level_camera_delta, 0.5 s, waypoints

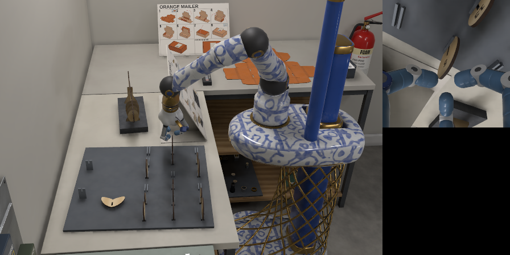R -70 936 1445, -1 96 28, -100 0 -4, 23, tips 0 -19 133, 17 10 133, -17 10 132. Base. Camera 1030, 0 53 85, 100 -1 0

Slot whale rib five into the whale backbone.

R502524500500500499482t500510500i491495500m508495500
